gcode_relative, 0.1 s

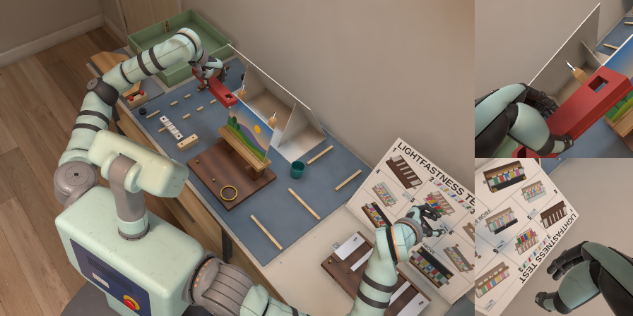R 484 -590 315, 48 -82 -32, 83 54 -14, 29, tips 12 18 104, 18 60 105, 4 60 105. L 609 158 303, -7 2 -100, -94 33 8, 35, tips 13 -17 104, 18 -64 105, 3 -65 105. Base. Camera -150 -394 1192, 50 30 -81, 53 -85 1

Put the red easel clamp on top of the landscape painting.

T1 G91 G1 X-0.1 Y-0.4 Z-0.2 A0.0 B0.0 C0.0 S29.4
T2 G91 G1 X1.5 Y-20.5 Z15.9 A0.2 B0.8 C-0.1 S19.8
T2 M100 (thumb) 0.0 1.5 0.5
T2 M100 (index) -0.3 -2.1 0.5
